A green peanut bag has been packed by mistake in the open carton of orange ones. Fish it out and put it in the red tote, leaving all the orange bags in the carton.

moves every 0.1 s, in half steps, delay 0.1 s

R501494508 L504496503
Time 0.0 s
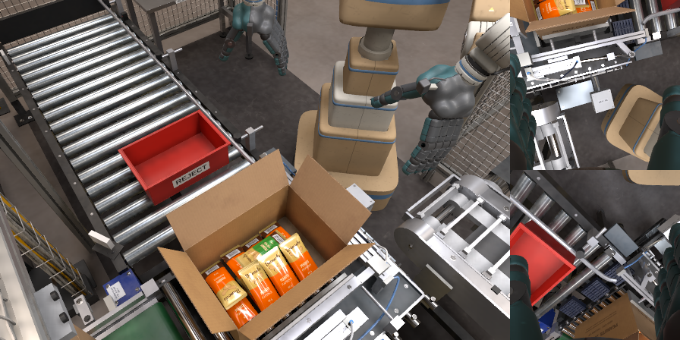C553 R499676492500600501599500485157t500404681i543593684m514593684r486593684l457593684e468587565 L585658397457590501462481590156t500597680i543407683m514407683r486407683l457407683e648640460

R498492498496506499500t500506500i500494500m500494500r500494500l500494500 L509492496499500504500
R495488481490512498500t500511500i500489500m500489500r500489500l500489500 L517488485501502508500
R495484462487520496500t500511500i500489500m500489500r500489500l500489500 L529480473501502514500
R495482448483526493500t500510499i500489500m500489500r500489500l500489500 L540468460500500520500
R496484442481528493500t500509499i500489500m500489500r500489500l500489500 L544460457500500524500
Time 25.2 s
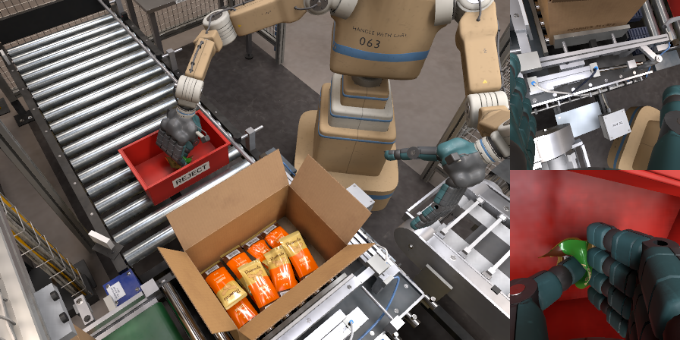C553 R432751454473594478436466431000t500475678i543501682m514501682r486501682l457501682e469686550 L598695382435576501468471590156t500597680i543407683m514407683r486407683l457407683e668688447

Rt500499500i500514501m500514501r500514501l500514501
R502494502t500492502i500520501m500520501r500520501l500520501
Rt500490503i500525501m500525501r500525501l500525501
Rt500491502i500519500m500520500r500519500l500519500
Rm500512500
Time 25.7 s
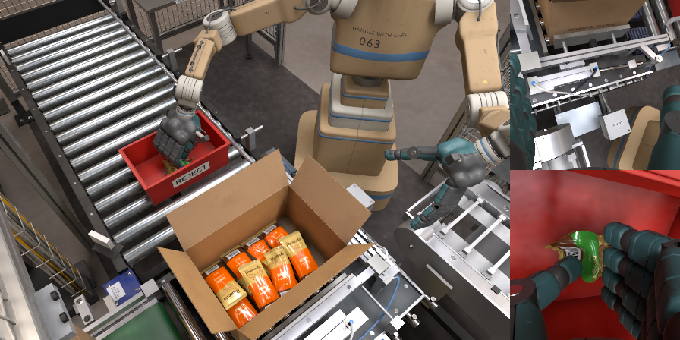C553 R432751454473594478436466431029t500469680i543524684m514524684r486524684l457524684e469686550 L598695382435576501468471590156t500597680i543407683m514407683r486407683l457407683e668688447

Rm500505500
Rt500499500i500501500m500501500r500501500l500501500
R502484502t500494500i500506500m500506500r500506500l500506500
R500470500t500489500i500511500m500511500r500511500l500511500
R496444497t500485500i500514500m500514500r500514500l500514500
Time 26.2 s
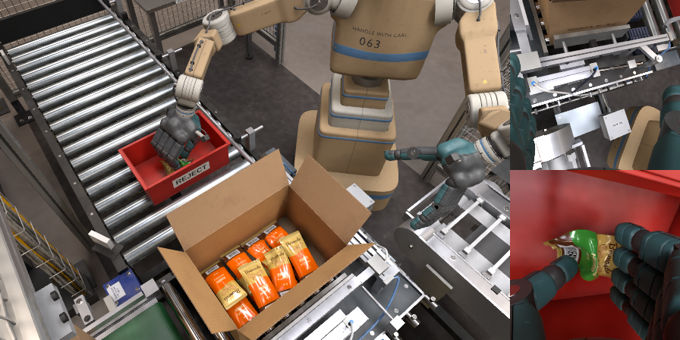C553 R432750454473594478436466431044t500464680i543534684m514534684r486534684l457534684e469685550 L598695382435576501468471590156t500597680i543407683m514407683r486407683l457407683e668688447

R492422497
R492406497i500506500m500506500r500506500l500506500
R492400497
R491400496
R491404496
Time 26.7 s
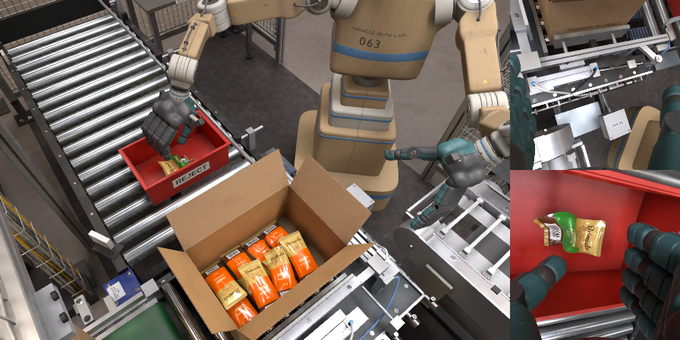C553 R430728452473594478437466431068t500452680i543546684m514546684r486546684l457546684e466672549 L598695382435576501468471590156t500597680i543407683m514407683r486407683l457407683e668688447

R494422499500500498500
R498446502
R498470502
hold
hold
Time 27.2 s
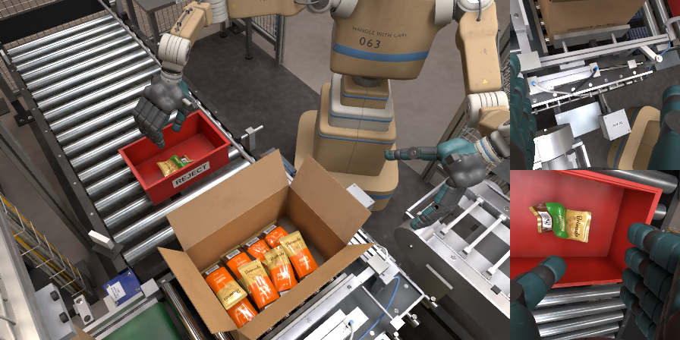C553 R428714451474594479436467431069t500451680i543546684m514546684r486546684l457546684e465662546 L598695382435576501468471590156t500597680i543407683m514407683r486407683l457407683e668688447

R503496505
hold
hold
hold
hold
hold
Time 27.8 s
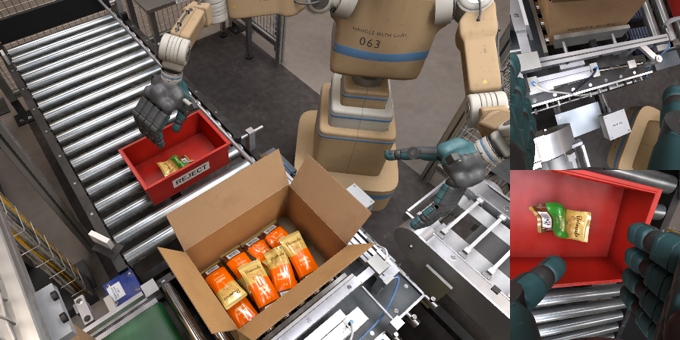C553 R428714451474594479436467431069t500451680i543546684m514546684r486546684l457546684e465662546 L598695382435576501468471590156t500597680i543407683m514407683r486407683l457407683e668688447

hold
hold
hold
hold
hold
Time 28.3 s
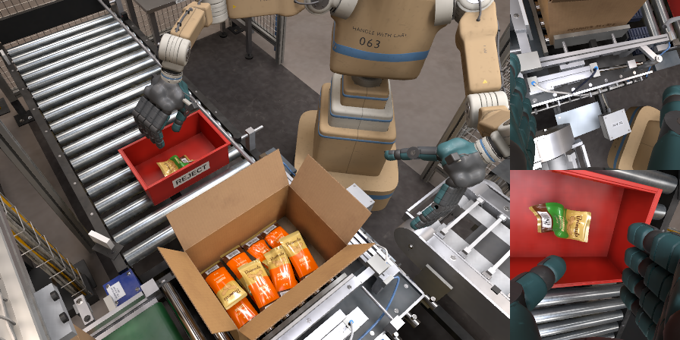C553 R428714451474594479436467431069t500451680i543546684m514546684r486546684l457546684e465662546 L598695382435576501468471590156t500597680i543407683m514407683r486407683l457407683e668688447

done
